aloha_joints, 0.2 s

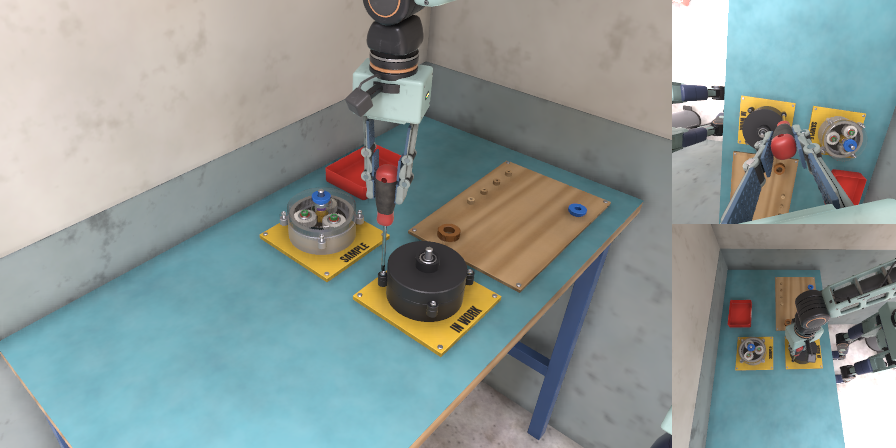R joints -24 29 -13 86 7 66 -104, 546 141 1098, 0 0 -100, 92 40 0, 31. Torso joints 417. Base. Camera 83 720 1583, 56 -57 -60, -72 -70 -1
[-0.426, 0.506, -0.227, 1.502, 0.123, 1.145, -1.808, 0.22, 0.417, 0.000, 0.000, 0.000]

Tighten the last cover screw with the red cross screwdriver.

[-0.377, 0.493, -0.152, 1.516, 0.078, 1.132, -2.255, 0.00, 0.417, 0.000, 0.000, 0.000]
